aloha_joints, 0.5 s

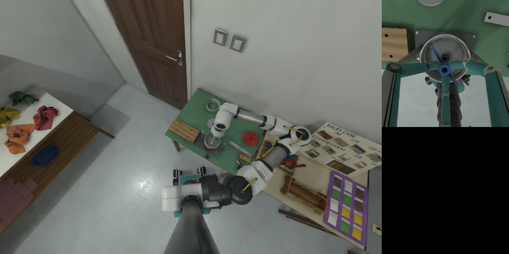R joints 99 63 -92 129 -86 91 37, 357 -199 202, -1 0 -100, -89 -46 0, 16, tips 0 -15 198, 11 7 199, -12 8 199. Torso joints 319. Base. Camera 86 -14 1080, 39 -3 -92, -9 -100 0
[1.731, 1.108, -1.602, 2.245, -1.498, 1.592, 0.654, 0.09, 0.000, -0.015, 0.198, 0.011, 0.007, 0.199, -0.012, 0.008, 0.199, 0.319, 0.000, 0.000, 0.000]

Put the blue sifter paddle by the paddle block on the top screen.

[1.681, 1.115, -1.675, 2.225, -1.563, 1.512, 0.637, 0.10, 0.000, 0.006, 0.190, -0.017, -0.010, 0.185, 0.016, -0.011, 0.185, 0.319, 0.000, 0.000, 0.000]
